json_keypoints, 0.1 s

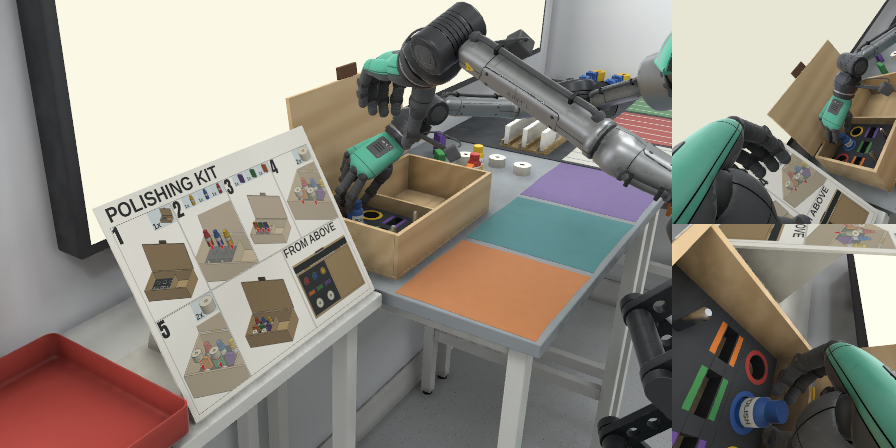R 647 -162 880, 36 -21 -91, 60 80 5, 28, tips 15 25 124, 24 68 125, 6 68 126, -10 41 63, -22 40 56. L 538 168 1140, 17 -32 -93, -42 83 -36, 51, tips 15 -14 125, 21 -80 125, 4 -80 125, -12 -81 122, -28 -83 110. Base. Camera 442 1135 1439, 17 -89 -42, -98 -19 0
{"right": {"points": [603.4, -136.2, 988.4, 632.3, -181.1, 878.3, 661.2, -142.5, 880.7], "thumb": [14.6, 25.1, 124.3], "index": [23.8, 68.3, 125.2], "middle": [5.9, 68.4, 125.6], "ring": [-9.8, 41.2, 63.4], "little": [-21.9, 39.6, 56.1]}, "left": {"points": [518.1, 207.1, 1251.8, 523.3, 198.0, 1127.1, 553.3, 138.7, 1153.1], "thumb": [14.8, -13.8, 124.6], "index": [20.9, -80.1, 125.2], "middle": [4.1, -80.3, 125.3], "ring": [-12.4, -80.7, 121.7], "little": [-27.6, -82.6, 109.6]}, "base": [0.0, 0.0, 0.000]}

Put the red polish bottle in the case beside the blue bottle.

{"right": {"points": [603.4, -136.2, 988.5, 632.2, -181.3, 878.4, 661.3, -142.3, 880.8], "thumb": [14.8, 25.1, 124.3], "index": [23.8, 68.4, 125.2], "middle": [6.7, 68.4, 125.6], "ring": [-9.8, 41.2, 65.4], "little": [-21.7, 39.5, 59.1]}, "left": {"points": [518.0, 207.1, 1251.9, 523.0, 198.2, 1127.0, 553.2, 138.5, 1153.2], "thumb": [14.9, -13.5, 124.6], "index": [20.9, -80.3, 125.2], "middle": [4.1, -80.4, 125.3], "ring": [-12.4, -80.9, 121.7], "little": [-27.6, -82.8, 109.5]}, "base": [0.0, 0.1, 0.000]}
